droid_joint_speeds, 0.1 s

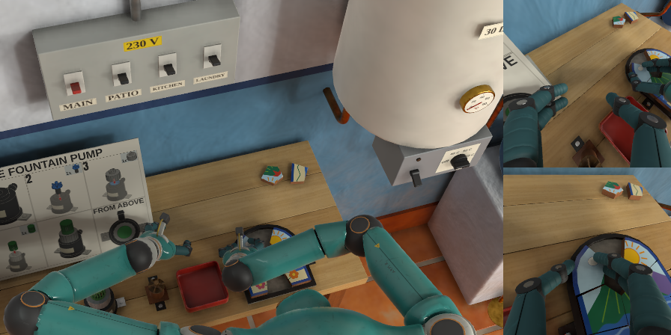R joints 87 0 -95 84 -142 93 17, 434 117 31, 69 -14 -71, -1 -98 18, 33, tips 0 -27 145, 12 17 144, -12 31 147. L joints 46 98 -65 131 -134 26 -44, 418 297 110, 59 -33 -74, -48 -88 1, 56, tips 0 37 146, 12 -36 147, -12 -37 147. Torso joints 485. Base. Camera -480 273 1811, 54 -9 -84, -5 -100 7

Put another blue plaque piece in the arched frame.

[0.01, 0.04, -0.01, 0.08, -0.01, -0.01, 0.00, 0.85, 0.000, 0.000, 0.000, 0.000, 0.000, 0.000, 0.000, 0.000, 0.000, 0.00, 0.00, 0.00, 0.00, 0.00, 0.00, 0.00, 0.56, 0.000, 0.000, 0.000, 0.000, 0.000, 0.000, 0.000, 0.000, 0.000, 0.000, 0.000, 0.000, 0.00]
